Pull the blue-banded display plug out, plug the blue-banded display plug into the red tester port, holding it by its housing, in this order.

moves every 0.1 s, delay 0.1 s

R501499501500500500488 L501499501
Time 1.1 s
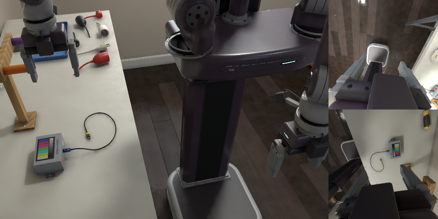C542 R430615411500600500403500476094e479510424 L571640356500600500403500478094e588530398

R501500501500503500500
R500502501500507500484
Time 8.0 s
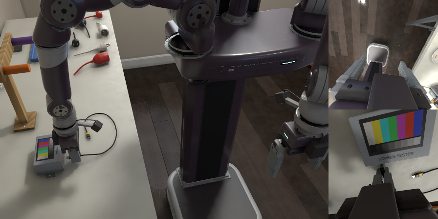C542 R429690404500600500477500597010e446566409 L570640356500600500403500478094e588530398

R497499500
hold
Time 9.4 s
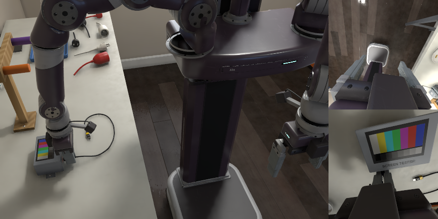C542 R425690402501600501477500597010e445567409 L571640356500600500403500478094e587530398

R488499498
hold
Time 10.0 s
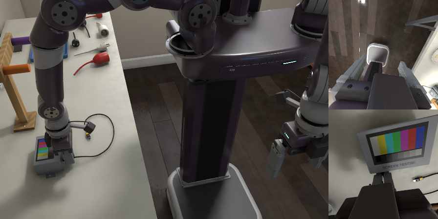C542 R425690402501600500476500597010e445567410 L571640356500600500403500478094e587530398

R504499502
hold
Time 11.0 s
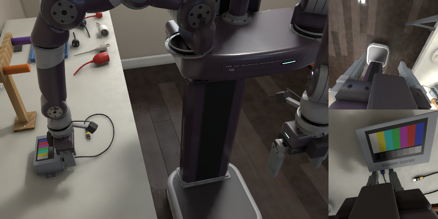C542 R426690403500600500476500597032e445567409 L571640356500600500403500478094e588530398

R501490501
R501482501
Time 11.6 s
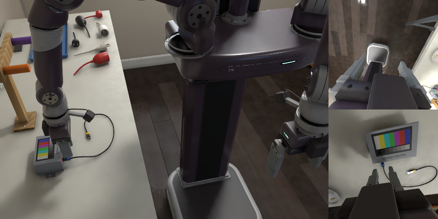C542 R426676403499600500476500597032e448556410 L571640356500600500403500478094e588530398

R501462501
R500472501
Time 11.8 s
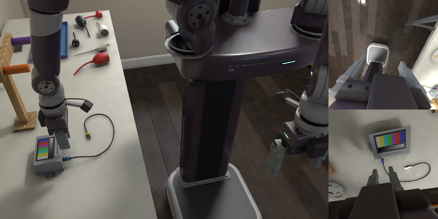C542 R426667403499600500476500597032e450548411 L571640356500600500403500478094e588530398

R500483501
R501492501
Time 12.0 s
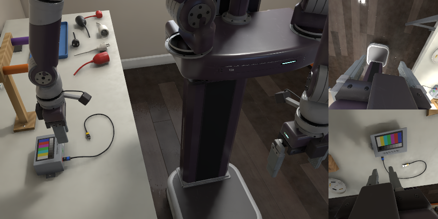C542 R426662403499600500476500597032e453543412 L571640356500600500403500478094e588530398

hold
hold
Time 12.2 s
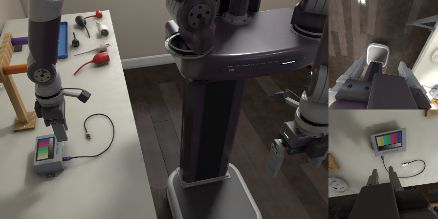C542 R426661403499600500476500597032e453541412 L571640356500600500403500478094e588530398

hold
hold
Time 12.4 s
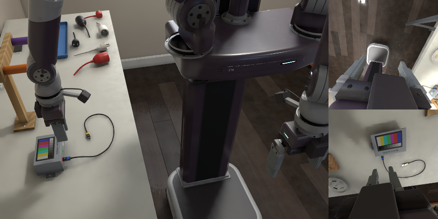C542 R426661403500600500476500597032e453541412 L570640356500600500403500478094e588530398

hold
hold
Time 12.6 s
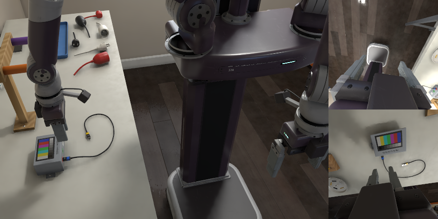C542 R426661403500600500476500597032e453541412 L571640356500600500403500478094e588530398

hold
hold
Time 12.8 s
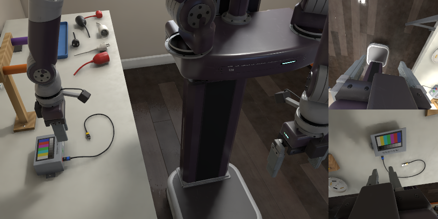C542 R426661403500600500476500597032e453541412 L571640356500600500403500478094e588530398

done
